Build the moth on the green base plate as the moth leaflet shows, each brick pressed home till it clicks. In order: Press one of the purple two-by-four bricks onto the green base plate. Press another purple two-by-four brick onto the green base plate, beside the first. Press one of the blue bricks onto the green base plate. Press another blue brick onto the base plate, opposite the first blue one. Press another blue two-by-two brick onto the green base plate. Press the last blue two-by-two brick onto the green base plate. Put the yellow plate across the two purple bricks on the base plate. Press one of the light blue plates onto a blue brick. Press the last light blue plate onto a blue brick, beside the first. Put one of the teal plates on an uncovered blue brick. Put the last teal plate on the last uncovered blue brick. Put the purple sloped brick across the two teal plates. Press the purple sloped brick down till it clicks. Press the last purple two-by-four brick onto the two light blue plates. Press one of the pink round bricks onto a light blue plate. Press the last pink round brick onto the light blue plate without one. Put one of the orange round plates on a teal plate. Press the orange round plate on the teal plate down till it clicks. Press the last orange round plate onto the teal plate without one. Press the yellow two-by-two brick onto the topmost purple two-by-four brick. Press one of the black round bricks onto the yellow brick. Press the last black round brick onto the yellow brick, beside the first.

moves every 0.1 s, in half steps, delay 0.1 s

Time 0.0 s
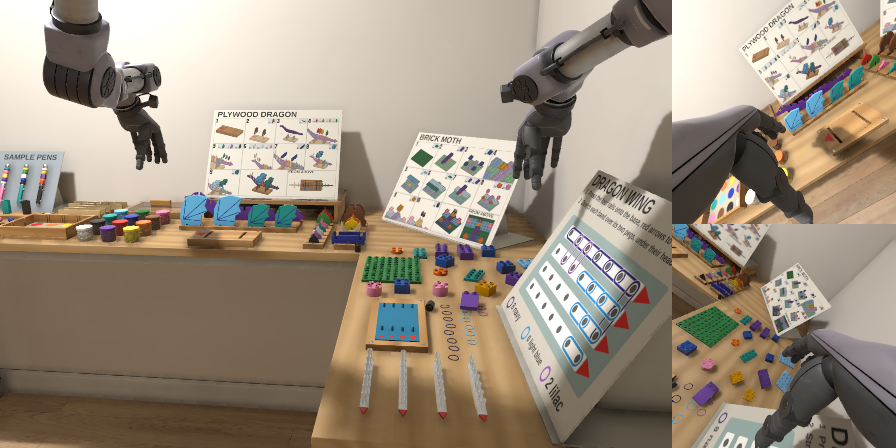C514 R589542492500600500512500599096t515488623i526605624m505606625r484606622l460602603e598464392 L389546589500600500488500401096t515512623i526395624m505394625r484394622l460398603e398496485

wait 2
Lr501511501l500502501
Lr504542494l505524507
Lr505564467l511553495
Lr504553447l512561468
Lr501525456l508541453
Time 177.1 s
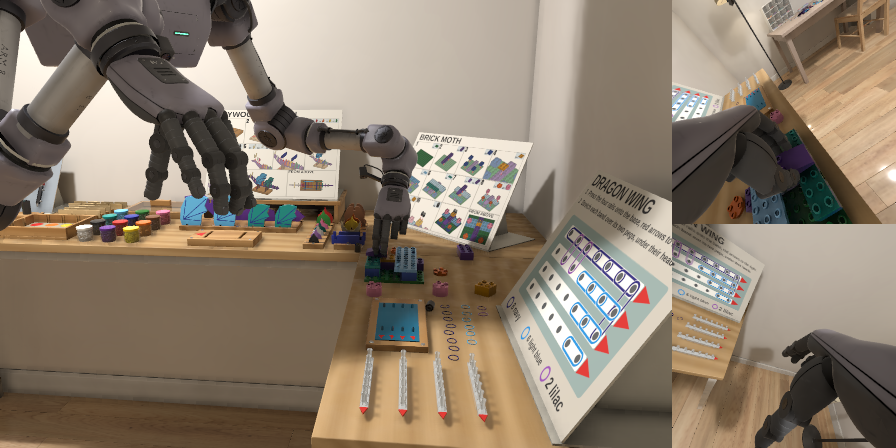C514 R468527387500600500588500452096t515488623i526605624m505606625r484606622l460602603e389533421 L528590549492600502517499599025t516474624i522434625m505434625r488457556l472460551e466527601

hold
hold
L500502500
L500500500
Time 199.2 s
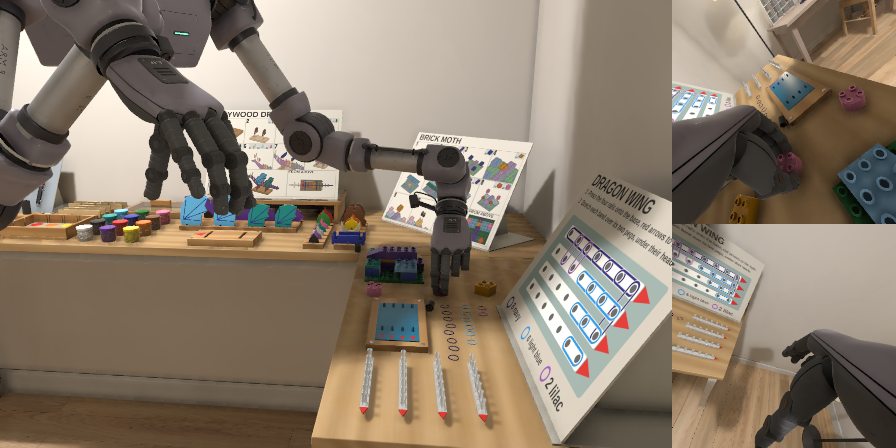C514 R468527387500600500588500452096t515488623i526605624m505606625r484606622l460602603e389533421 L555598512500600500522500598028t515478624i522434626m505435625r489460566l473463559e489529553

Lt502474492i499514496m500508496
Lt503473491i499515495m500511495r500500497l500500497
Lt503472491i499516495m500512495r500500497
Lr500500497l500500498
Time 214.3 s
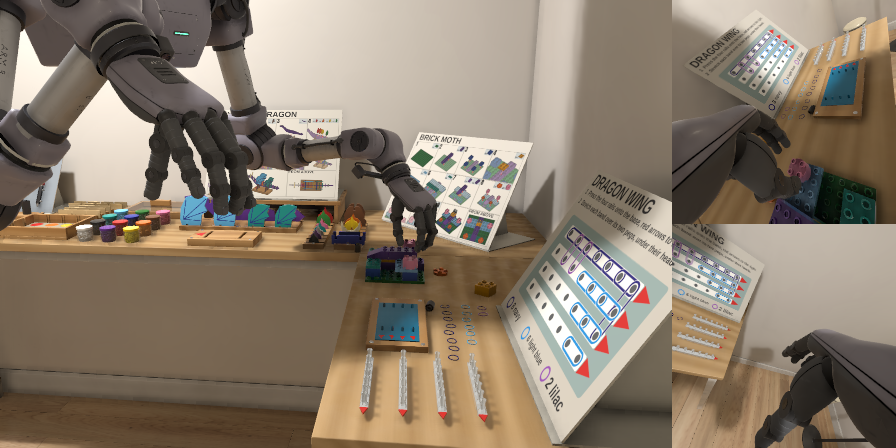C514 R467527387500600500588500452096t515488623i526605624m505606625r484606622l460602603e389533421 L543582531500600497437502578041t515481624i523425625m505425625r489460566l473462559e455537585

Lt500505501i501494501m500506497
Lt500515502i502484502m500519485
Lt500524500i502476500m500529466
Lt500525498i502477498m500525459
Lt500518497m500512465
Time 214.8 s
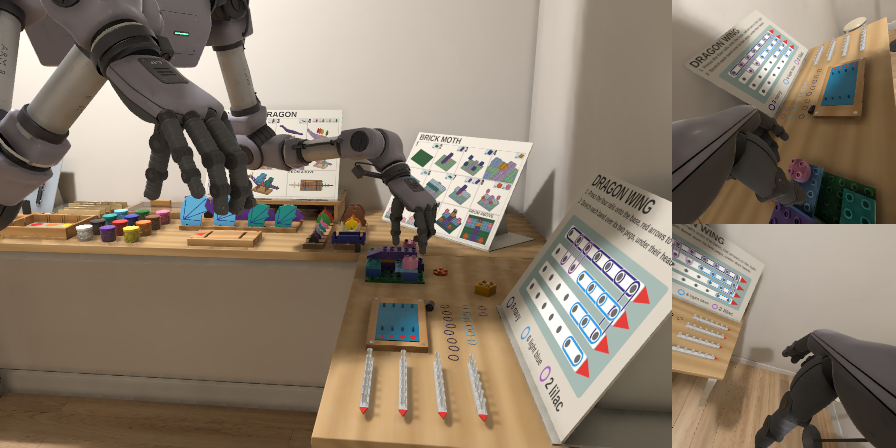C514 R468527387500600500588500452096t515488623i526605624m505606625r484606622l460602603e389533421 L543582531500600497437502578056t515499626i525406627m505450602r489460566l473462559e455537585

Lt500509498m500503485
Lm500501494
Lm500500497
L503500501t500498501i499504501
L506500504t500495501i499508501
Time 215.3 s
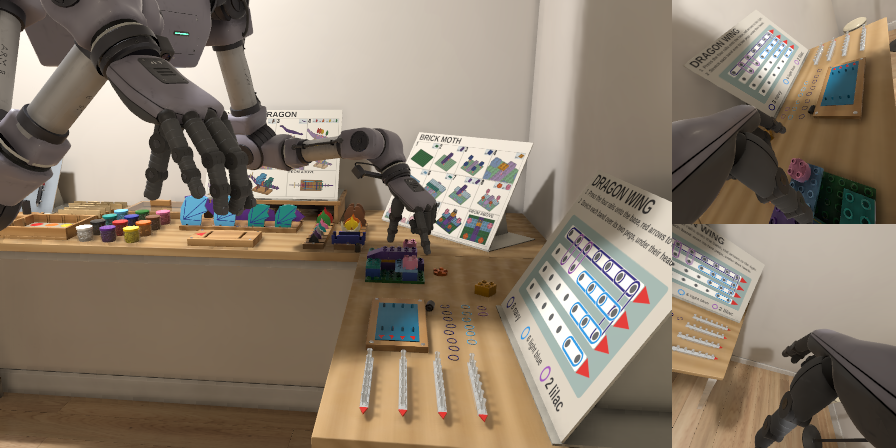C514 R468527387500600500588500452096t515488623i526605624m505606625r484606622l460602603e389533421 L543582531500600497437502578071t515512623i526396625m505457577r489460566l473462559e455537585

L512502508t500491501i499510500
L518502511t500489501i499510500
L524502515t500488501i499510496
L528504518502502499500i499510491
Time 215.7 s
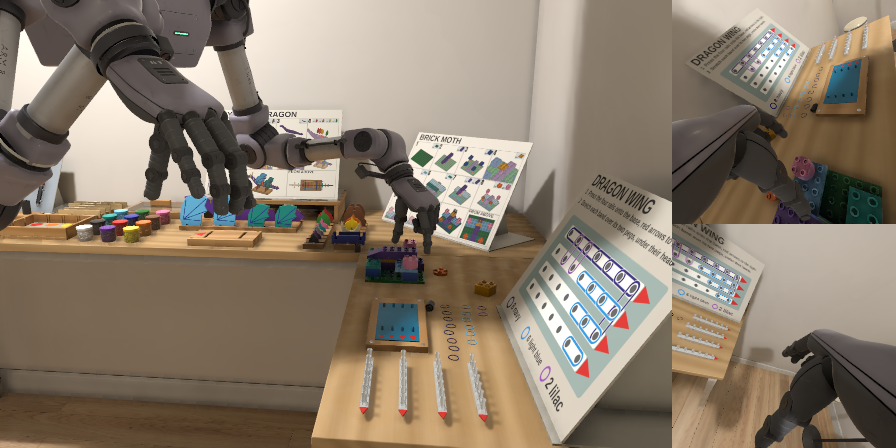C514 R467527387500600500588500452096t515488623i526605624m505606625r484606622l460602603e389533421 L545583533500600497437502578054t515502626i525408626m505457575r489460566l473462559e458536586

L531506519t500496497i499511487
L536506521502502499500t500495492i499510487
L539508522503502501500t501492488i500505493
L541510523503504501500t501490486i500504497
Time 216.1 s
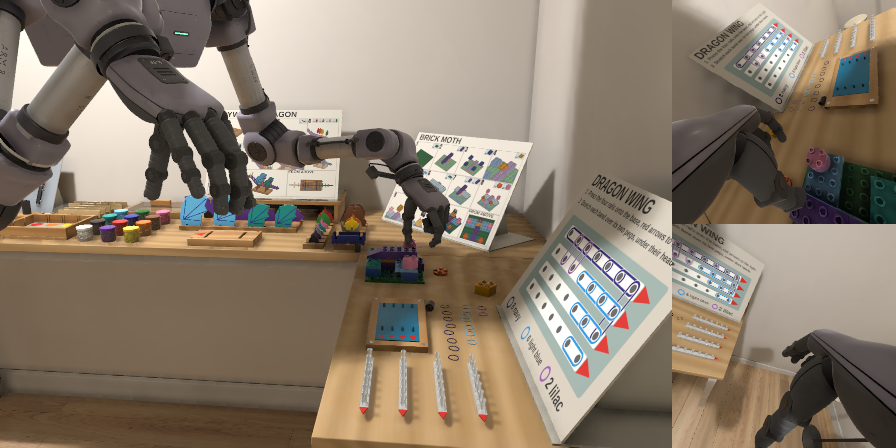C514 R467527387500600500588500452096t515488623i526605624m505606625r484606622l460602603e389533421 L552584537500600498438501579038t515493621i524423611m505457575r489460566l473462559e465534587

L539514522t500490490i500503500
L534520522504502498500t500497502i500506499m500500499
L528526518504502498500t499503502i500501500
L518530511t500500498
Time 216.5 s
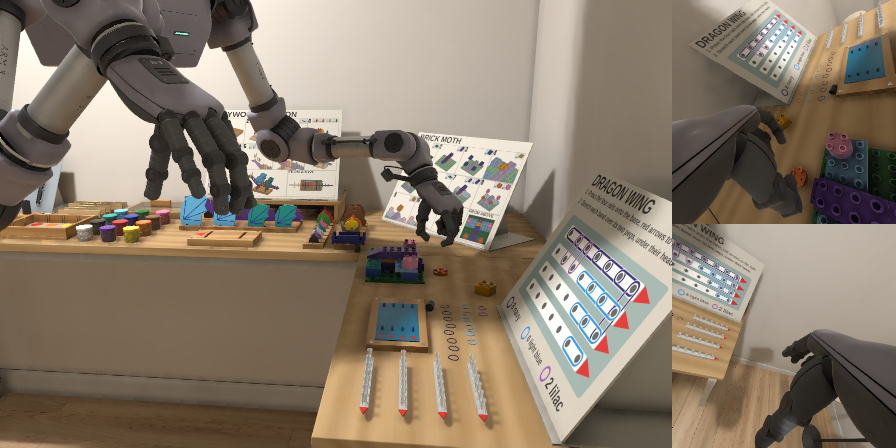C514 R468527387500600500588500452096t515488623i526605624m505606625r484606622l460602603e389533421 L560588542500600500440500580027t516484612i523428610m505456574r489460566l473462559e471532586

L511530506502502499500
L503530503t500497496m500500501
L500526500t500497499
L498522501
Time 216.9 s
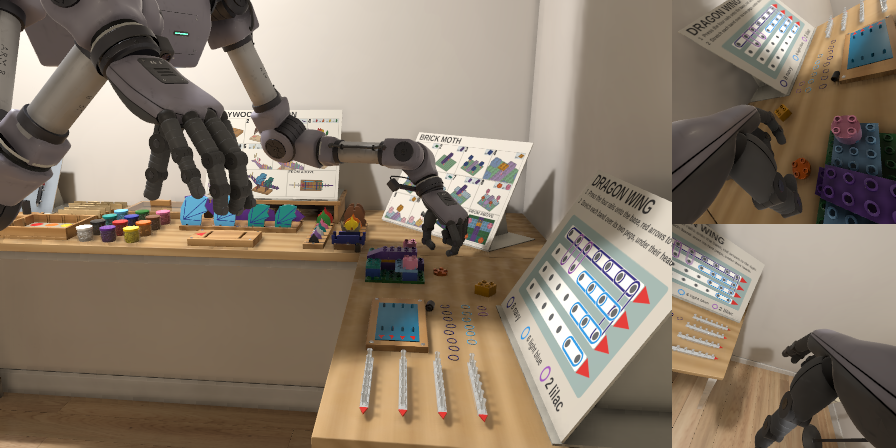C514 R467527387500600500588500452096t515488623i526605624m505606625r484606622l460602603e389533421 L562593543500600501441499581027t516483609i523426610m505457574r489460566l473462559e473532584

L500514500t500498500
hold
L500502500
L500500500
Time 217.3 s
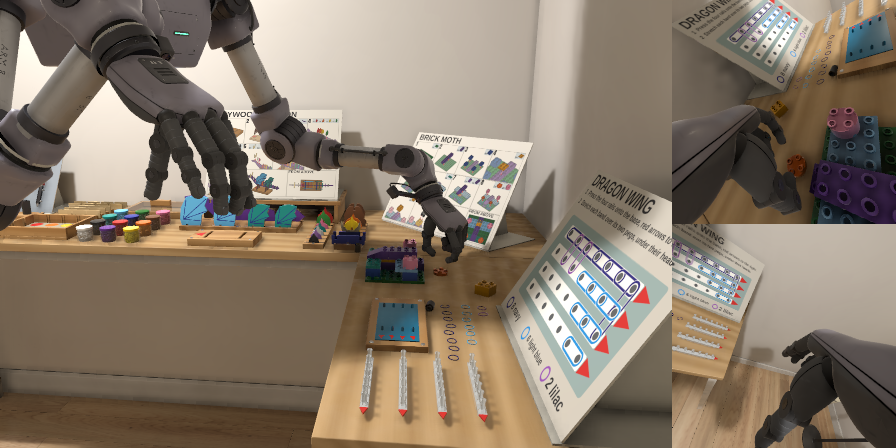C514 R468527387500600500588500452096t515488623i526605624m505606625r484606622l460602603e389533421 L562596543500600501441499581024t516481609i523426610m505457575r489460566l473462559e473533583

hold
L500506500
L501524502
L502540504498502501500
L501546502
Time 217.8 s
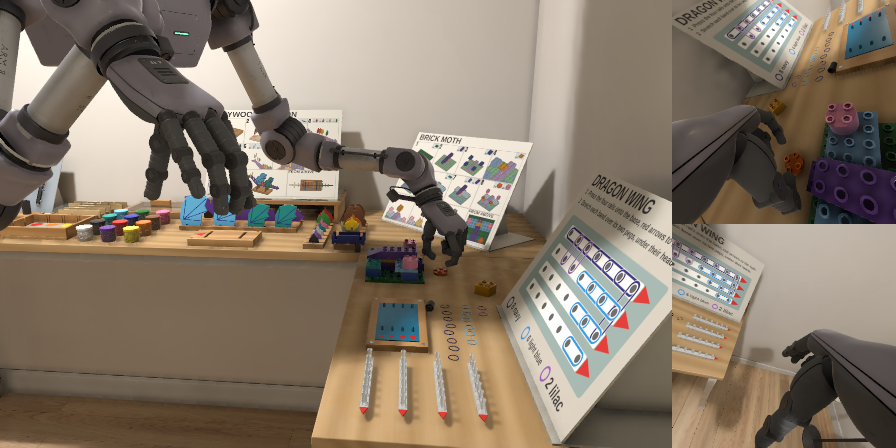C514 R467527387500600500588500452096t515488623i526605624m505606625r484606622l460602603e389533421 L562601543500600501441499581024t516481609i523426610m505457575r489460566l473462559e473533581

L500540500
L497524499
L498508501
Li500499501
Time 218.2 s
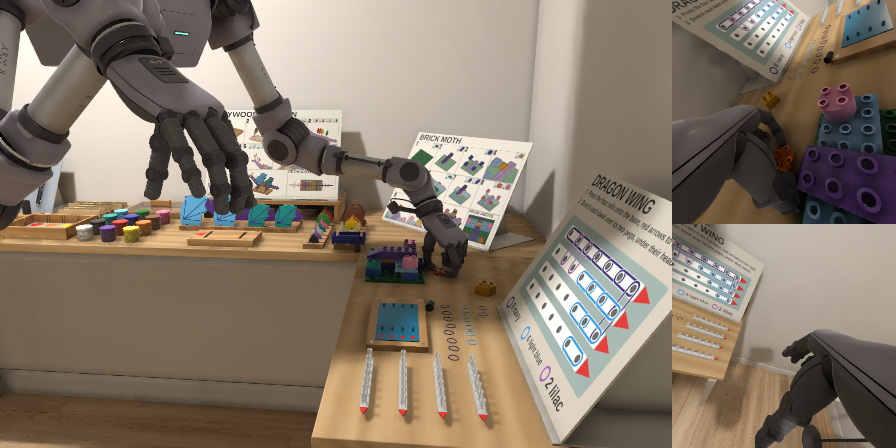C514 R468527387500600500588500452096t515488623i526605624m505606625r484606622l460602603e389533421 L562605543500600500442500581024t516481608i523427609m505457575r489460566l473462559e474533579

hold
Lt500498501i500502501
Lt500495501i500504501
hold
Lt500495500i500504500
Li500504500
Li500504500
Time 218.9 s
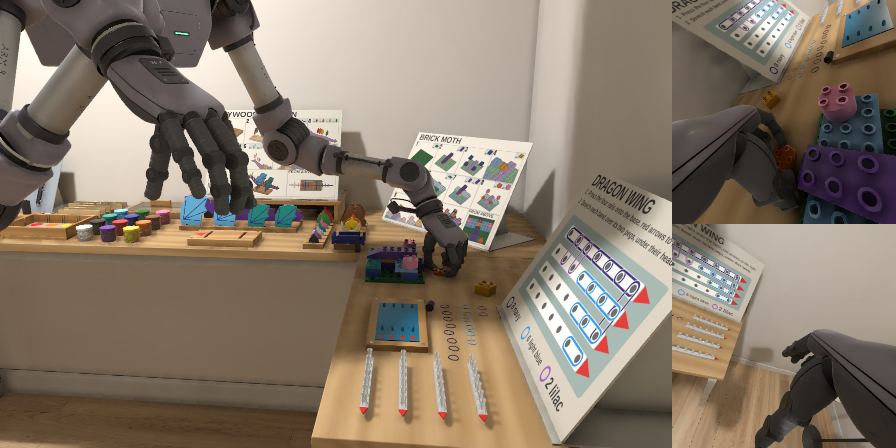C514 R468527387500600500588500452096t515488623i526605624m505606625r484606622l460602603e389533421 L562605543500600500442500581018t516477608i523431609m505457575r489460566l473462559e474533579

Li500504501
Lt500498499i500503499m500500499
Lt501491497i500509496m500500497r500500497l500500498
Lt502484495i499514493
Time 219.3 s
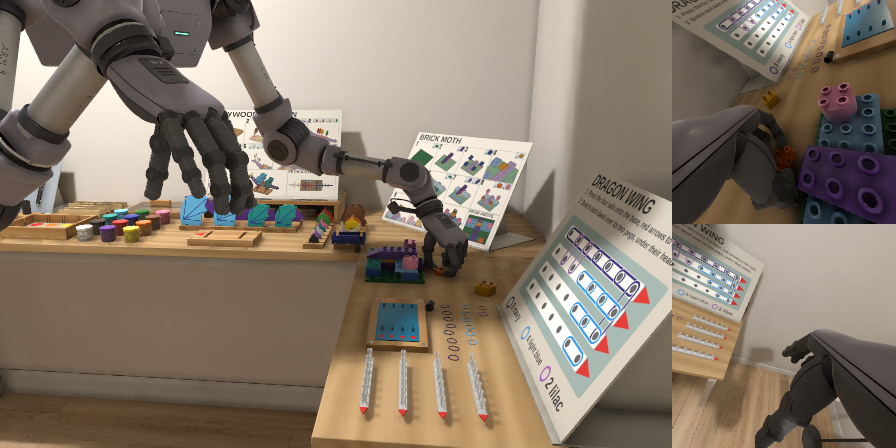C514 R468527387500600500588500452096t515488623i526605624m505606625r484606622l460602603e389533421 L562605543500600500442500581015t516475607i523434608m505456574r489460565l473462559e474533579

Lt502484495m500500497r500500497l500500497
Lt502483495i499516493m500500497r500500497
Lm500500497r500500497l500500498
Lm500500497l500500498
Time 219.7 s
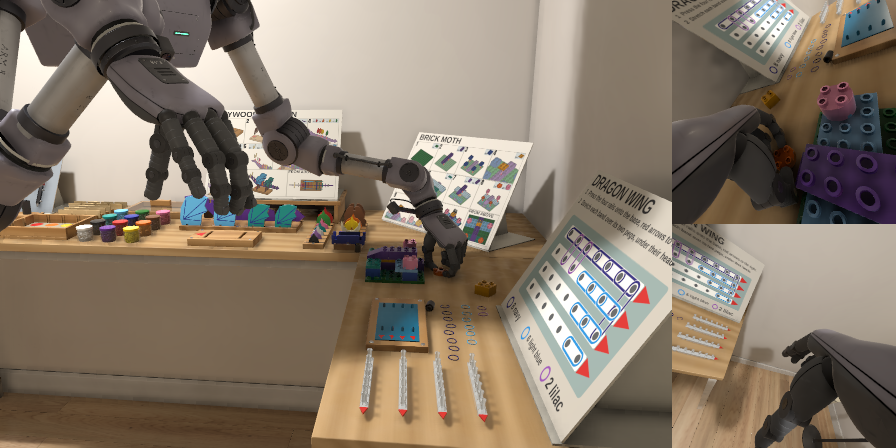C514 R468527387500600500588500452096t515488623i526605624m505606625r484606622l460602603e389533421 L562605543500600500441500581015t515475607i523434608m505456570r489460561l473462556e474533579

Lt502483494m500500497r500499497l500500498
L498500501
L498482501500496500500m500500497r500499497l500499498
L499462503500490500500
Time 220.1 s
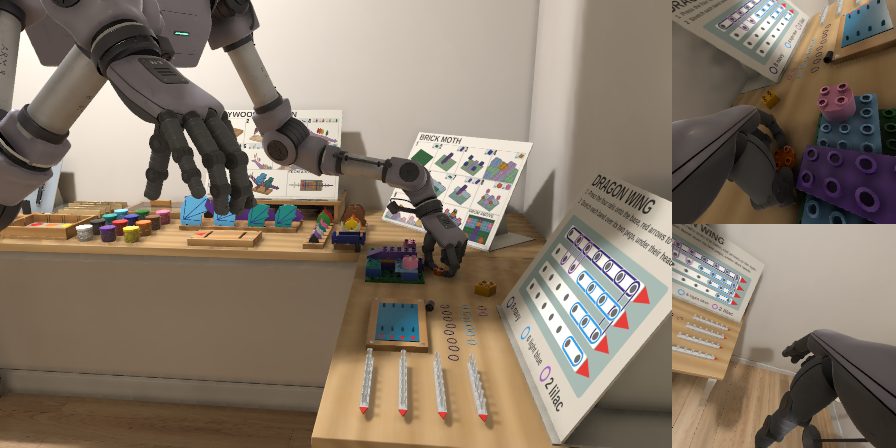C514 R468527387500600500588500452096t515488623i526605624m505606625r484606622l460602603e389533421 L562604543500600500441500581014t514474608i523434609m505456566r488459558l473462554e474533579

L497446503500480500500i499516492m500500497r500499498l500499498
L490440507500470500500
L476442511501464502500
L463450519501462502500m500499499r500499499l500499499
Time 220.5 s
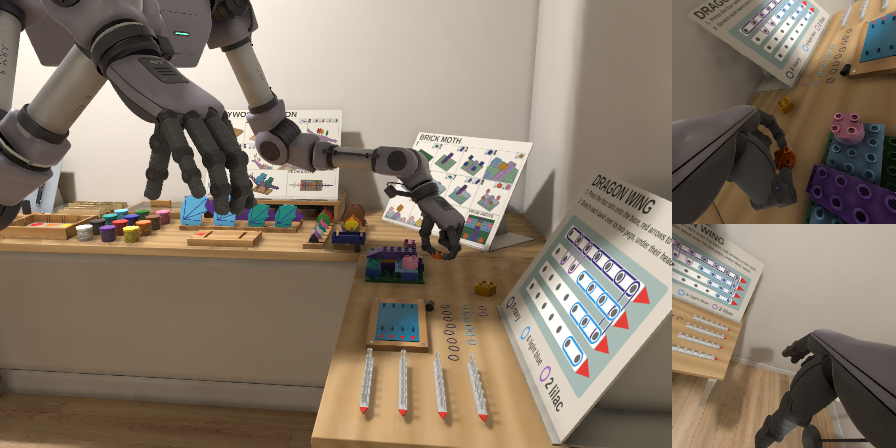C514 R468527387500600500588500452096t515488623i526605624m505606625r484606622l460602603e389533421 L561594544500600500429500570014t514475608i523434609m505456564r488458556l473461552e469534584

L451462527501460502500
L441476531501460502500
L438490532501460502500
L435496531501460502500
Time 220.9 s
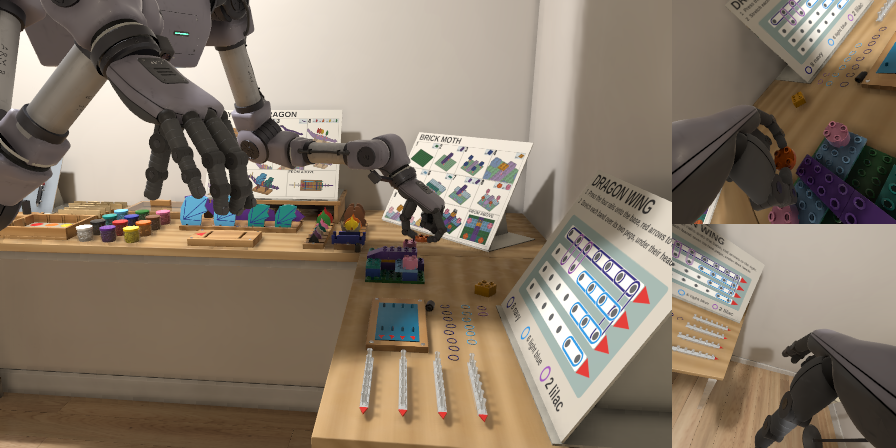C514 R468527387500600500588500452096t515488623i526605624m505606625r484606622l460602603e389533421 L549587550498600501410498545015t514475608i523434609m505455563r488457555l472460551e454534593

L435500531501462502500
L438502532501462502500
L436506533501460502500t505482493
L440510532501462502500
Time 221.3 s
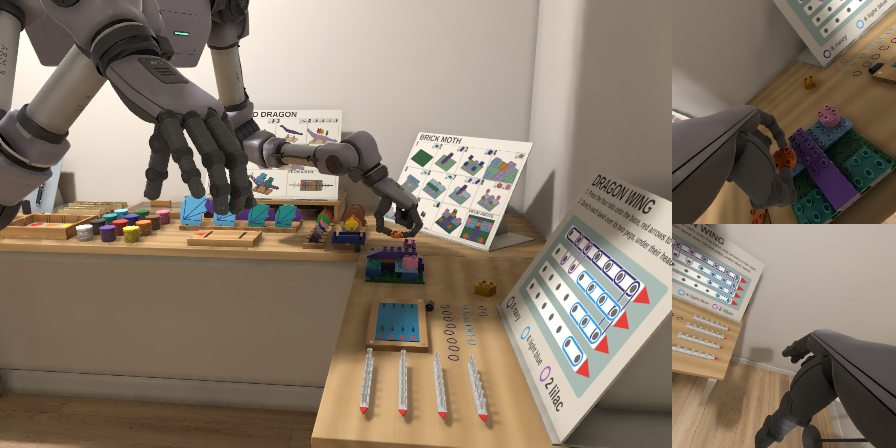C514 R467527387500600500588500452096t515488623i526605624m505606625r484606622l460602603e389533421 L536587557497600500402497518015t514475608i523434609m505455563r488457555l472460551e440532597

L442516528503462501500
L455524522503468501500
L474532512501478502500
L492532506501490502500
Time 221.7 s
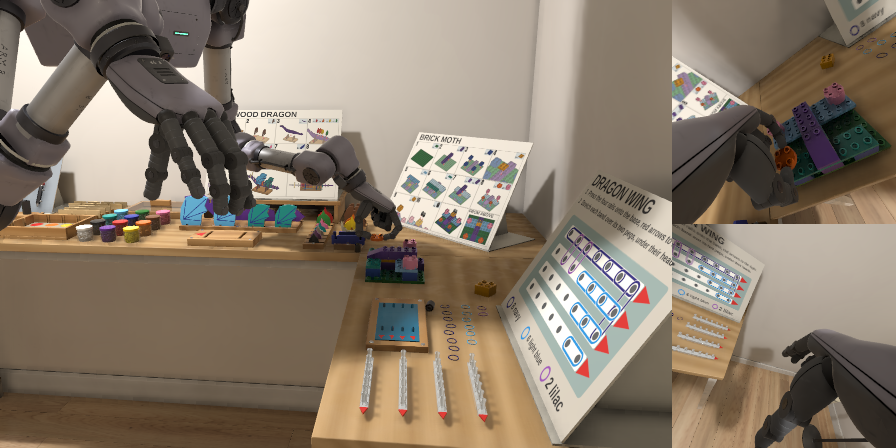C514 R467527387500600500588500452096t515488623i526605624m505606625r484606622l460602603e389533421 L527590562496600500400496497015t515475608i523434609m505455563r488457555l472460551e431532596

L499522503501496502500
L500508500
hold
hold
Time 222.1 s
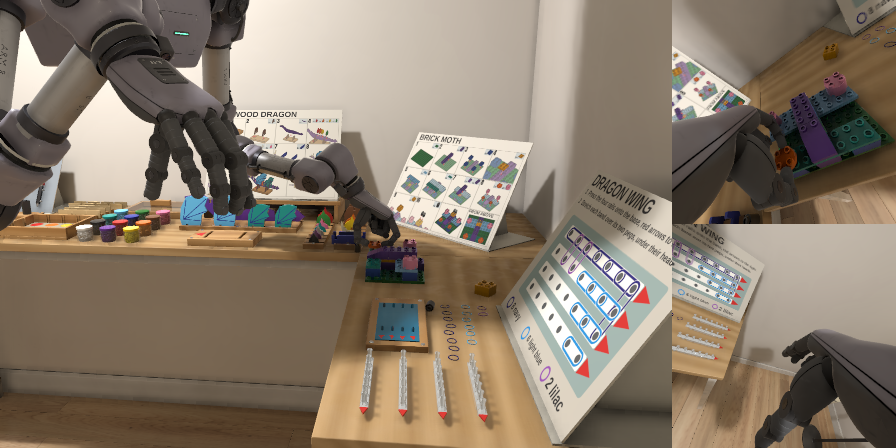C514 R468527387500600500588500452096t515488623i526605624m505606625r484606622l460602603e389533421 L526594562495600500400495494015t515475608i523434609m505455563r488457555l472460551e430533593

L502502499
L503506501498498501500
L503508501
L503506501
L500506500
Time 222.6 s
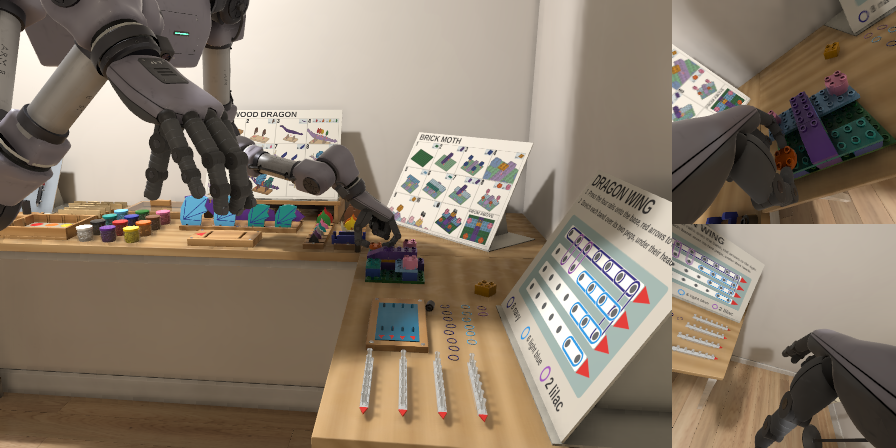C514 R468527387500600500588500452096t515488623i526605624m505606625r484606622l460602603e389533421 L527595562495600500400495493015t515475608i523434609m505455563r488457555l472460551e430533593

L500506500
L498506501
L500504500
hold
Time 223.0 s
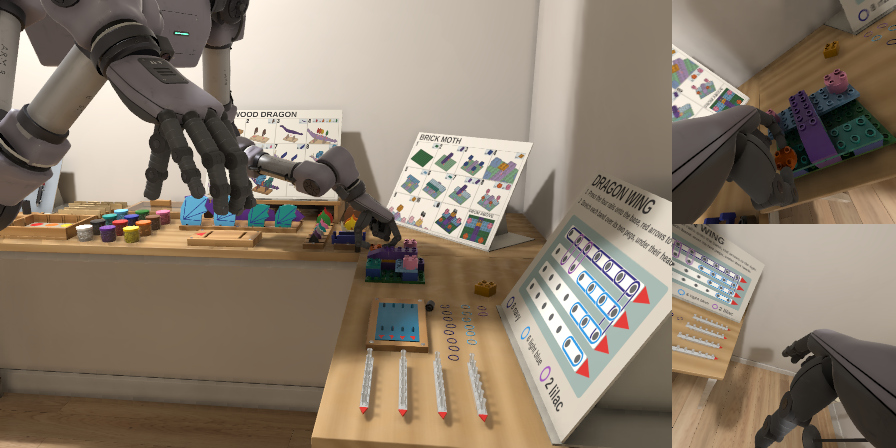C514 R468527387500600500588500452096t515488623i526605624m505606625r484606622l460602603e389533421 L527596562495600499400495493015t515475608i523434609m505455563r488457555l472460551e430533593

hold
L498508501499500503500t504478490i499520489
L498512501t504477489i498521488
L497516499500500504500
L497518499500500504500
L496518500500500504500t504477490
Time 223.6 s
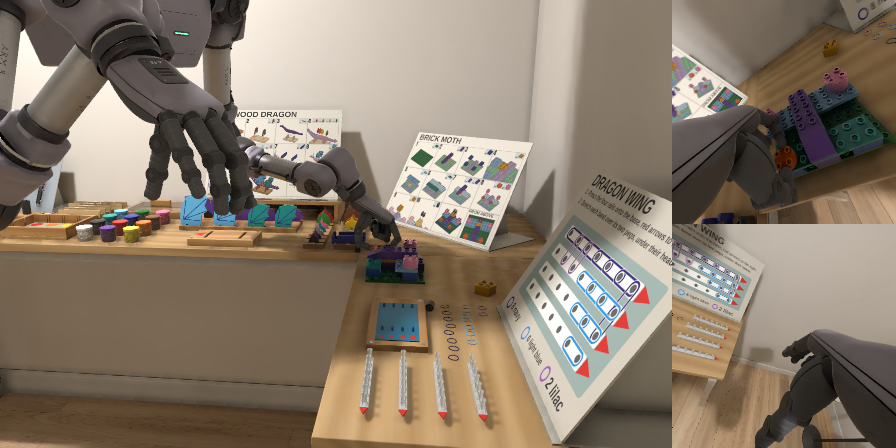C514 R468527387500600500588500452096t515488623i526605624m505606625r484606622l460602603e389533421 L527597562494600499400493493015t515475608i523434609m505455563r488457555l472460551e431534592

L496522500500500504500
L496522500500500504500
hold
hold
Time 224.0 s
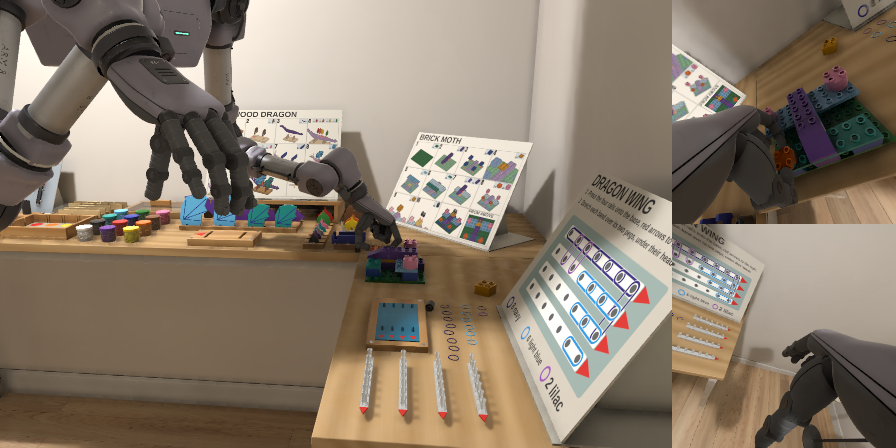C514 R468528387500600500588500452096t515488623i526605624m505606625r484606622l460602603e389533421 L527597562492600498401492493014t515475607i523436608m505455563r488457555l472460551e432534592

hold
L498508501t503482494i499514494
L498502501t501494498i500505498
L498500501501500497500t500501500i500501500
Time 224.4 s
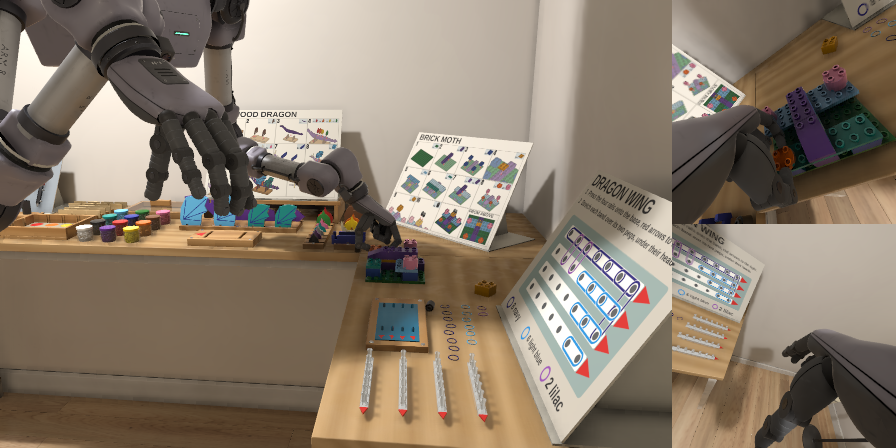C514 R468528387500600500588500452096t515488623i526605624m505606625r484606622l460602603e389533421 L527597562491600499401491493014t514475608i523436607m505455563r488457555l472460551e432534592

L498500501501500493500i500500499
L497500499502500490500t500502500i500500499
L497498499500500491500t500502500i500500499
L497500499499500494500t500504500i500498500
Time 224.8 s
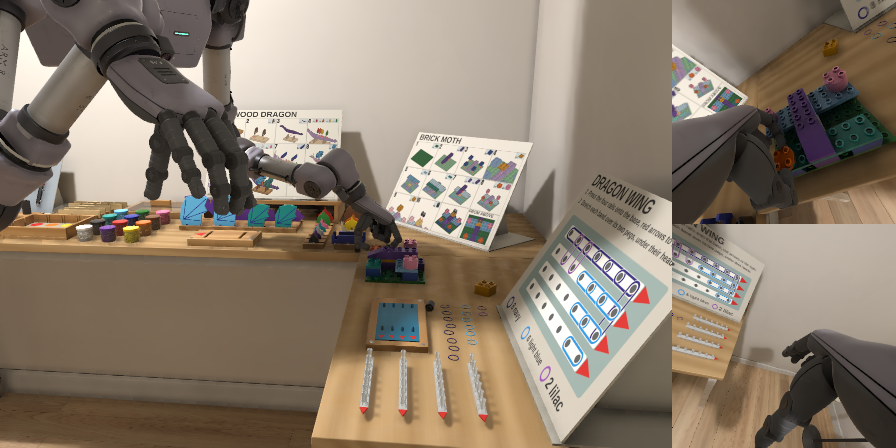C514 R468527387500600500588500452096t515488623i526605624m505606625r484606622l460602603e389533421 L527597562496600499400496493017t514476607i523434607m505455563r488457555l472460551e430534592

Lt501506501i501494501m500501503r500501503l500501502
Li501492502m500501507r500501505l500501504
Lt501501501i501495502m500502507r500501506l500501504
Lm500500506r500501506l500501505
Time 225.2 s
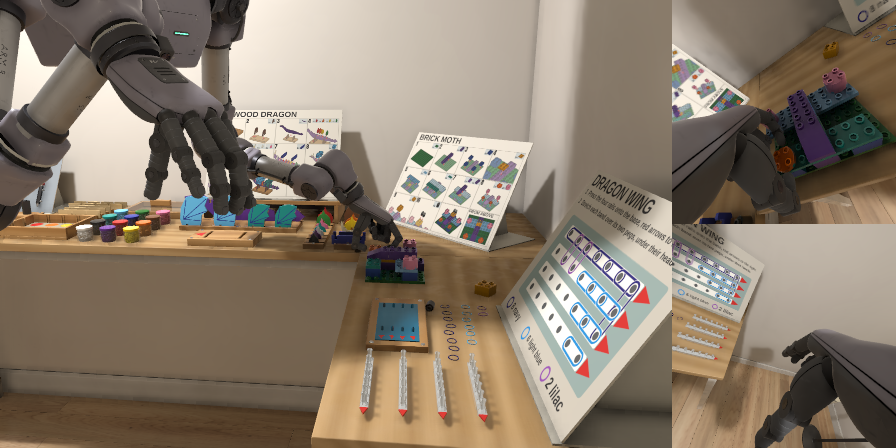C514 R468527387500600500588500452096t515488623i526605624m505606625r484606622l460602603e389533421 L527597562498600499400497493025t515482608i523427609m505457569r488458560l473461555e429534592

Lm500500505r500501505l500501504
L498496501r500501504
L498484501502498499500l500501502
L501470502502494499500
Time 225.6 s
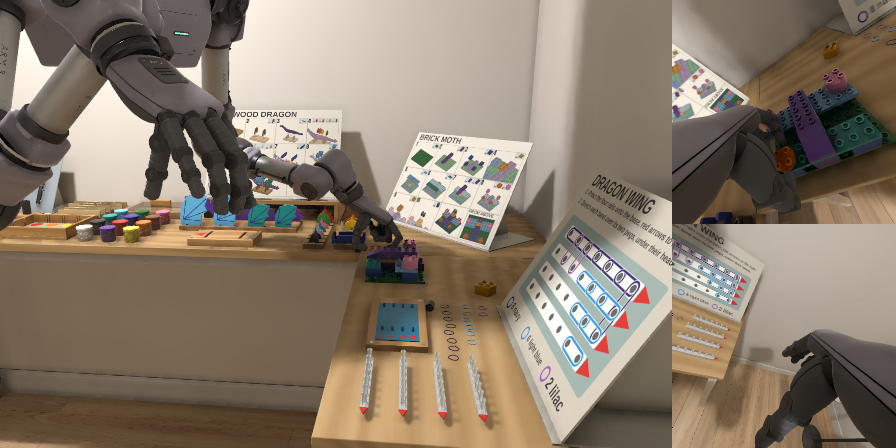C514 R467527387500600500588500452096t515488623i526605624m505606625r484606622l460602603e389533421 L526596562498600499400498493024t515481609i523427609m505457574r489460565l473462559e429533592

L503468501503486497500
L505474502504476494500
L508480503505466491500
L513484505505464491500
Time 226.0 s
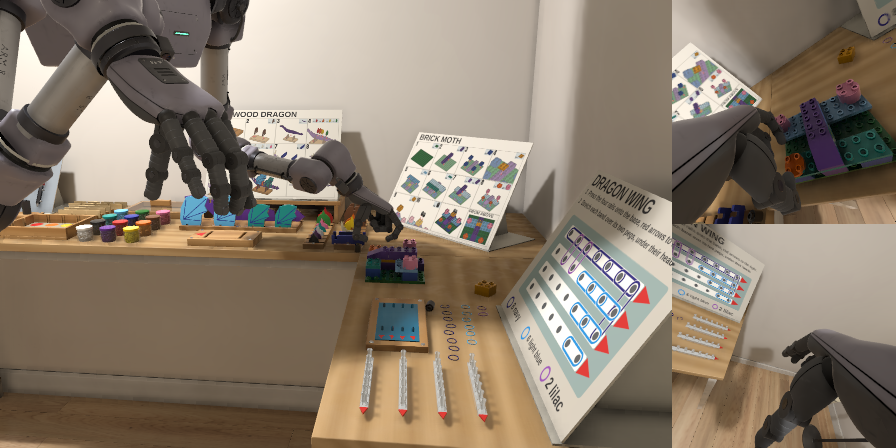C514 R467527387500600500588500452096t515488623i526605624m505606625r484606622l460602603e389533421 L528590562502600502403502477024t515481609i523427609m505457574r489460566l473463559e428535589

L515488509505464491500
L518494510504464489500
L517502508504466489500
L511510506505470491500
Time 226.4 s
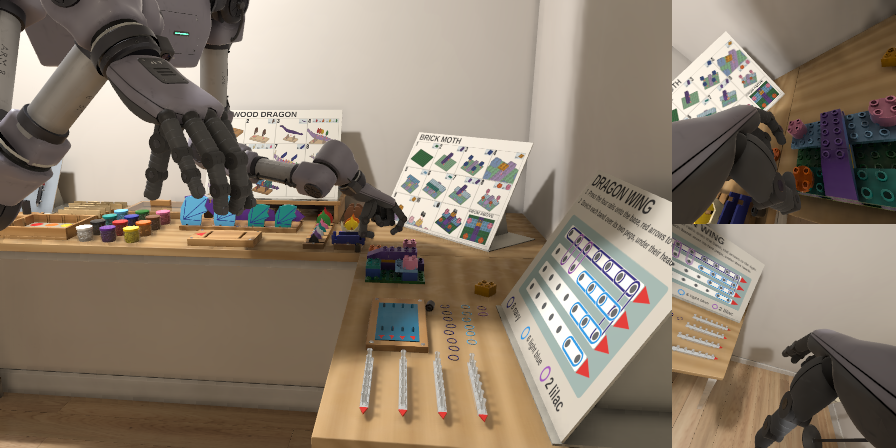C514 R467527387500600500588500452096t515488623i526605624m505606625r484606622l460602603e389533421 L531588564507600505411508456024t515481609i523427609m505457574r489460566l473463559e429537583

L506518504504480494500
L501524502502488495500
L499522503
L498518501
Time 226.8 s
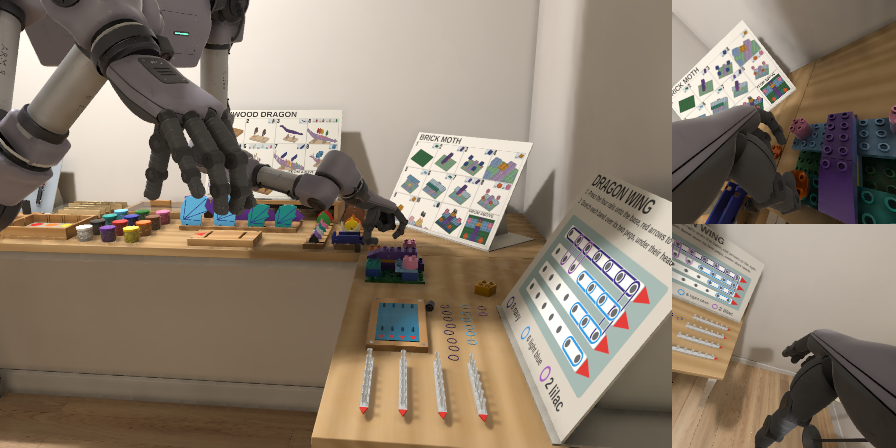C514 R468527387500600500588500452096t515488623i526605624m505606625r484606622l460602603e389533421 L532592565511599508418513445024t515481609i523427609m505457574r489460566l473463559e431539578

L500516500
L500516500
L500520500
L498524501
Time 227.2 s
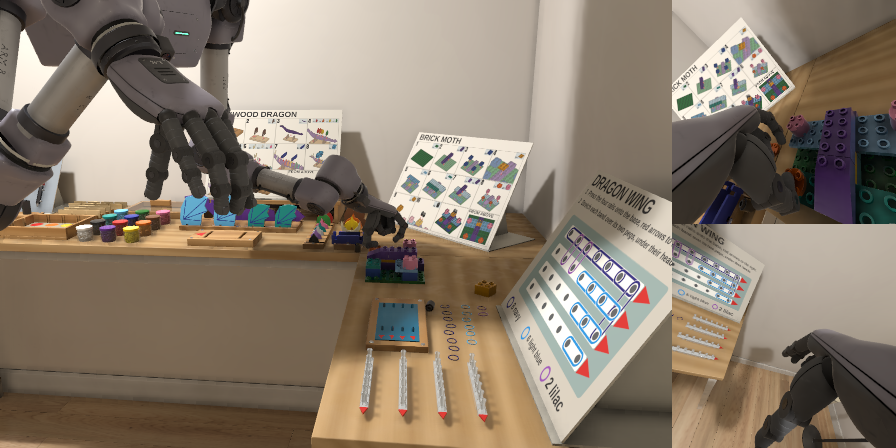C514 R468527387500600500588500452096t515488623i526605624m505606625r484606622l460602603e389533421 L532594565511599507418513445024t514481607i523427609m505457574r489460566l473463559e431539577

Lt502500502
L495520502
L495506502t503501503
L495492502t504501504
